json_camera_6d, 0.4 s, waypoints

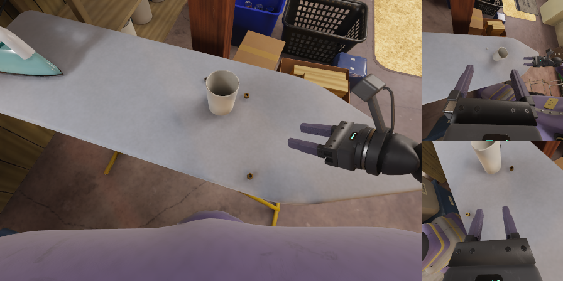R 165 -8 385, -65 -21 73, 66 -63 41, 35. L -199 -169 216, 63 -21 75, 76 37 -53, 68. Camera 1097, 0 -39 -92
{"right": {"position": [0.165, -0.008, 0.385], "rotation": [-0.374, -0.751, -0.545, 0.661, -0.628, 0.411], "gripper": 0.035}, "left": {"position": [-0.199, -0.169, 0.216], "rotation": [0.169, -0.904, -0.392, 0.762, 0.373, -0.530], "gripper": 0.068}}

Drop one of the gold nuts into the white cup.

{"right": {"position": [0.098, 0.048, 0.408], "rotation": [-0.542, -0.586, -0.603, 0.464, -0.807, 0.367], "gripper": 0.035}, "left": {"position": [-0.198, -0.169, 0.217], "rotation": [0.169, -0.904, -0.392, 0.762, 0.373, -0.530], "gripper": 0.068}}
